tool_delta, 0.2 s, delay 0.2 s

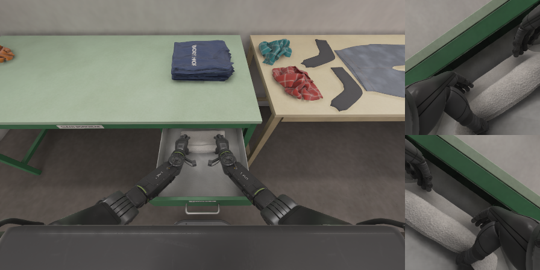R 73 766 426, -18 89 43, -1 -43 90, 70, tips 12 -2 104, 18 80 106, 3 80 106, -11 81 102, -23 80 90. L -78 766 425, 18 89 43, 1 44 -90, 71, tips 11 3 104, 17 -81 106, 3 -80 106, -10 -81 102, -23 -80 90. Base. Head 0 57. Camera 1411, 0 84 54, 100 0 0

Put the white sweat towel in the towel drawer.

R500494501501500500489t501507500i500496499m500492499r500491500l500491502 L499505501499500500486t502491501i500506500m500507500r500509500l500509502 B500500500
